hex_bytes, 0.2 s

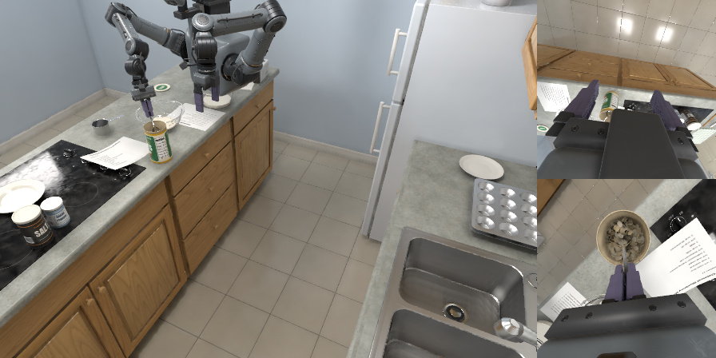R -538 838 1485, 15 96 -23, -84 0 -54, 9. L -227 664 1258, -6 100 -2, -44 -5 -90, 94. Base. Camera 2036, 0 63 77, 100 0 0

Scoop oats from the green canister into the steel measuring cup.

7A28007E3807997805FFF800800800800800800000800800800
